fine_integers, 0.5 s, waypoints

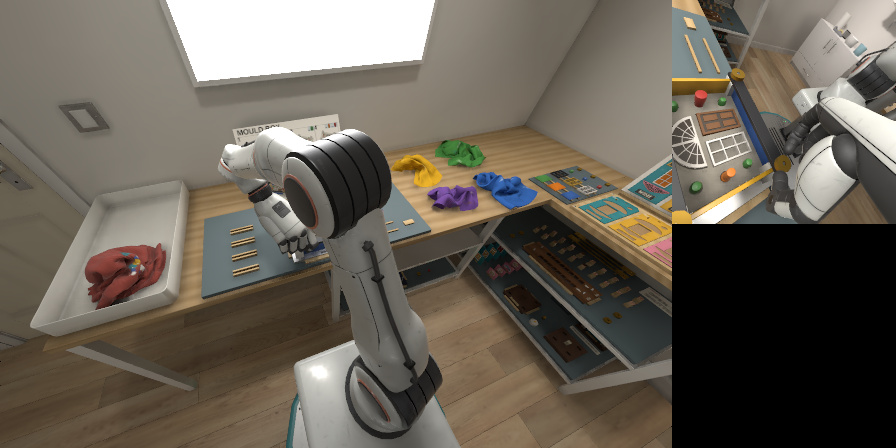R 478 94 82, 0 1 -100, -81 -58 0, 16, tips 24 40 155, 25 91 156, 9 63 94, -14 59 82, -31 57 75. Base. Camera 17 131 669, 64 -23 -74, -34 -94 0
47821,9431,8153,-27907,14304,81,1569,2432,3992,15507,2482,9124,15613,891,6259,9362,-1377,5904,8192,-3087,5717,7494,0,0,0

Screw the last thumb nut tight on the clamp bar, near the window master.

47837,9094,8238,-31235,-3434,88,1543,2443,4062,15450,2407,9183,15616,890,6243,10441,-1372,5720,9326,-3060,5626,8162,-7,-4,4
